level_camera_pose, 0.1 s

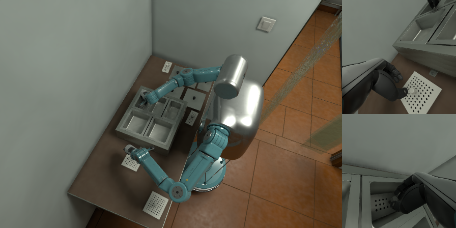R -98 1316 888, -3 100 5, -39 -5 92, 18, tips 15 29 125, 21 63 126, 4 61 125. L -149 1326 489, 0 100 1, 79 1 -62, 26, tips 16 -28 124, 21 -67 125, 5 -69 125. Base. Camera 1426, 6 86 51, 100 -7 0
R475829472497600505461495592018t500500500i500500500m500500500 L463832372500600501579501438026t500500500i500500500m500500500 B500500500

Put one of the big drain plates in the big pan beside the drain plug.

R476821473498600504460495592029t500495500i500505500m500508500 L463838372500600500578500437029t500503500i500498500m499499500
